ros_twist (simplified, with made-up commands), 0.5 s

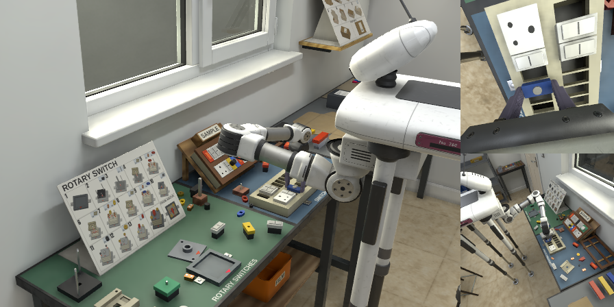R 502 -309 56, 1 0 -100, 100 -8 1, 54. Base. Camera -72 1303 971, 43 -80 -42, -88 -48 3

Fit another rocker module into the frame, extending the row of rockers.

twist: {linear: {x: 0.000, y: 0.000, z: 0.002}, angular: {x: 0.00, y: 0.00, z: 0.00}}
gripper: {position: 0.069}
cmd_vel: {linear: {x: 0.000, y: 0.000}, angular: {z: 0.000}}
